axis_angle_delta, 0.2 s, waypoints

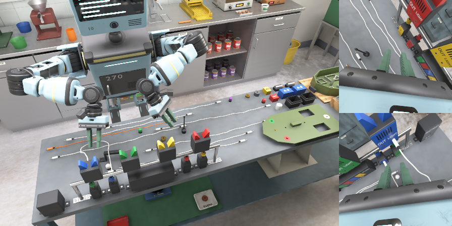R 583 -189 195, 58 -21 -79, -33 -94 1, 24. L 551 162 186, 42 45 -79, 74 -67 1, 24. Base. Camera 1263 -44 952, -70 19 -69, 28 96 -3

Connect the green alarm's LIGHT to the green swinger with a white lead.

right position: -0.6 1.6 -0.9; rotation: 0.00 0.00 -1.00 8.0
left position: 0.5 5.3 -0.7; rotation: 0.00 -0.01 1.00 5.6
